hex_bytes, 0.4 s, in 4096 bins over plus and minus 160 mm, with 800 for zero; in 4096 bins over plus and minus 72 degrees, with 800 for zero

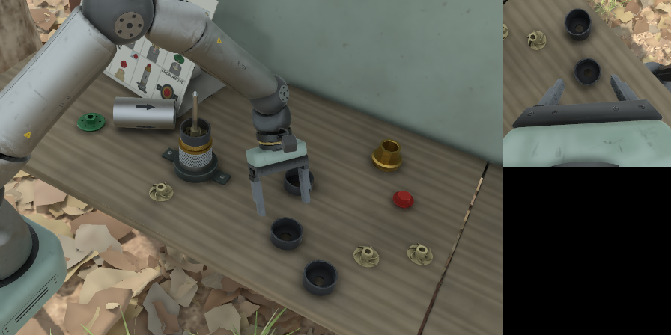R 118 888 788, 20 87 -46, -92 0 -39, 88. Base. Camera 967, 4 71 70, 100 -6 0

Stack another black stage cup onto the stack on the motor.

8077FFA5E80080080032C800800800
